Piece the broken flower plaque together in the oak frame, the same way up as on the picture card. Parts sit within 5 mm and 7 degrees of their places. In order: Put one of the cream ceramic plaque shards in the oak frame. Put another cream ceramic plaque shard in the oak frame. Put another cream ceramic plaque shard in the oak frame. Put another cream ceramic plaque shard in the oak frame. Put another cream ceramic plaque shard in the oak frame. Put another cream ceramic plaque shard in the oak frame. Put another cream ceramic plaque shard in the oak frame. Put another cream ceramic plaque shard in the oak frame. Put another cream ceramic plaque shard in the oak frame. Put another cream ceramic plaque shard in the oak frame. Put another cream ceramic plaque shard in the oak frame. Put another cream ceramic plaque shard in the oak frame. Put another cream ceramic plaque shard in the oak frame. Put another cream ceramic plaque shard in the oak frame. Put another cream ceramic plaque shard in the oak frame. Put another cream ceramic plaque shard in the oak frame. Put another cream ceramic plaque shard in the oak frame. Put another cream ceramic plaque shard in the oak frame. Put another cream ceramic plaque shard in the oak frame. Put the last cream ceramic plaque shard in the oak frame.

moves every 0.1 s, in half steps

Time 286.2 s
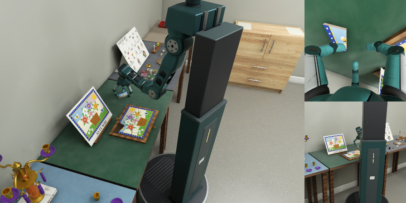C538 R448725559487599491502491400058t500463643i533519644m467519643e508676504

R465510565496498512500
R477508542498500508500
R488504519
hold
R501500498500500500500
R501502498
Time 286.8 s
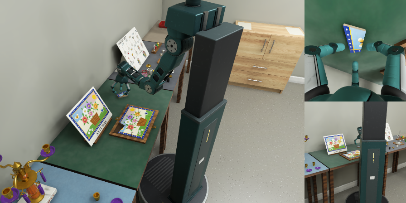C538 R444726567482598489503490401059t500462644i533519644m467519643e503673511

hold
hold
R500508500
R500516500
R500528500
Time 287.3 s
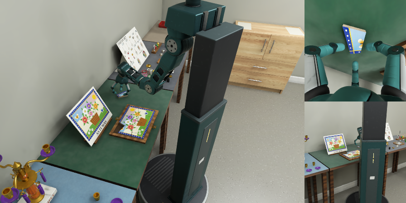C538 R444728567482598489503489401059t500462644i533519644m467519643e503673511

R500532500
R500524500
R500512500
R500504500
hold
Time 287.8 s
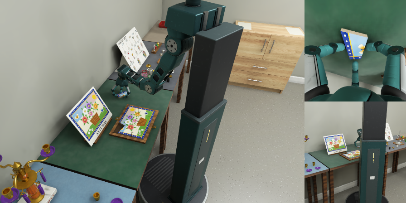C538 R444732567482598489503489401059t500462644i533519644m467519643e503673511

hold
Rt500504495i496498493m504497493
Rt500506492
Rt500505494i496498494m504498495
Rt500502497i497498498m503498498
hold
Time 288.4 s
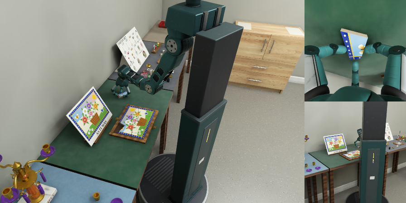C538 R444733567482598489503489401048t500468637i528516637m472516637e503673511

Rt500501500
Rt500501502i499499499m502499499
Rt500503502i494497497m506496497
Rt500507500i490494495m510494495
Rt500507498i489494494m509495495
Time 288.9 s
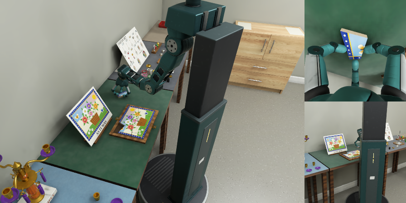C538 R444732567482598489503490401041t500468639i527516637m481511633e503673511

Rt500508497m506496497
hold
hold
hold
R500482500
R500462496
